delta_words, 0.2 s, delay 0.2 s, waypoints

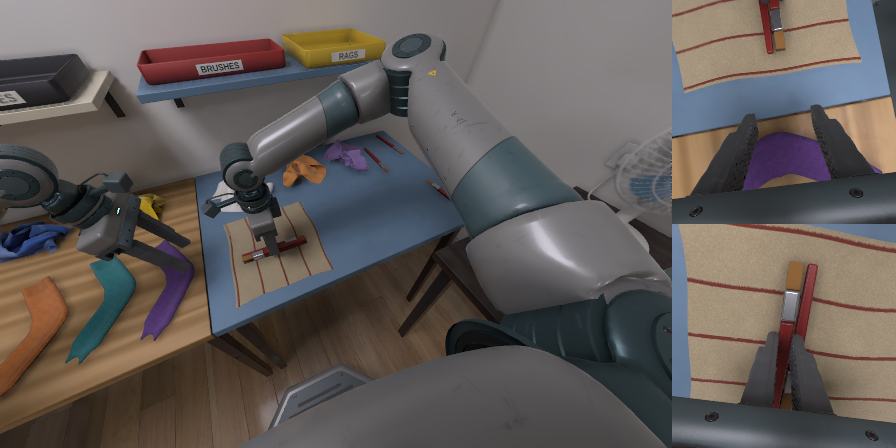R -170 505 349, 1 100 0, -39 0 92, 13. L -347 430 280, 32 94 13, 38 0 -92, 59. Base. Head -23 49. Camera 530, 0 76 65, 100 0 0

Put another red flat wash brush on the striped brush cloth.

R right 0 open 11 L right 1 away 1 ccw 1
